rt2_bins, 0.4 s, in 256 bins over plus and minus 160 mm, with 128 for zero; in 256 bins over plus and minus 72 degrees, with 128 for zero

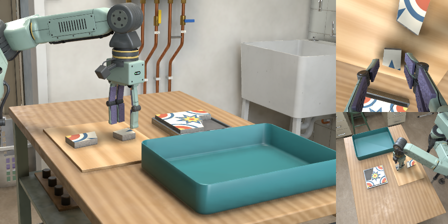R 596 80 58, 0 0 -100, -29 96 0, 51. Base. Camera 89 -1000 409, 48 83 -27, 87 -50 3

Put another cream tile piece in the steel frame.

0 129 128 114 128 128 128 147 128 128 128
